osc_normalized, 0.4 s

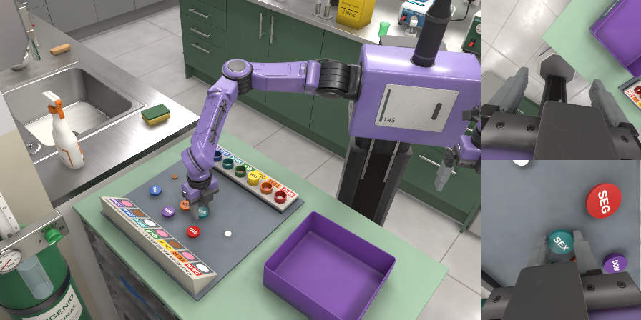R 423 -582 917, 0 0 -100, 72 -70 0, 37. L 487 44 1206, 0 0 -100, 0 -100 0, 94. Base. Camera 1191 -340 1845, -73 -12 -67, -17 98 1

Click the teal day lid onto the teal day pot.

[-0.013, 0.003, 0.156, 0.000, 0.000, 0.000, 0.38, 0.000, 0.000, 0.000, 0.000, 0.000, 0.000, -1.00, 0.000, 0.000, 0.000]
